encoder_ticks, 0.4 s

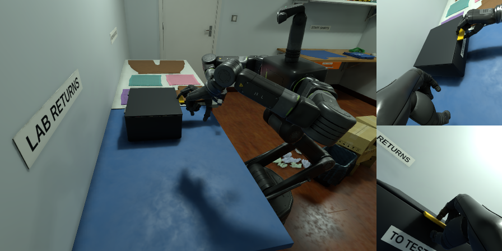R joints 93 33 -111 121 -20 -93 108, 566 -79 135, 84 1 -55, 55 0 84, 12, tips 15 28 125, 15 67 126, 6 43 74, -10 40 66, -21 39 60. L joints 108 56 -81 94 104 -70 -11, 542 224 212, 0 0 -100, -64 77 0, 28, tips 15 -17 124, 15 -76 125, 6 -44 74, -10 -40 66, -21 -39 60. Torso joints 192. Base. Camera 713 858 577, -17 -83 -53, -98 17 5
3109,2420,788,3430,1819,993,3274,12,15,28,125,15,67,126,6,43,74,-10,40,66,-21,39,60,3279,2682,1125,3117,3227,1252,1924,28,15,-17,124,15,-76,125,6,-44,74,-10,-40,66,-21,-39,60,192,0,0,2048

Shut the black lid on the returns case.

3099,2419,783,3423,1819,997,3277,0,14,29,124,17,53,122,6,43,74,-10,40,66,-21,39,59,3279,2681,1125,3115,3227,1252,1924,29,15,-17,124,15,-76,125,6,-44,74,-10,-41,66,-21,-39,59,192,0,0,2048
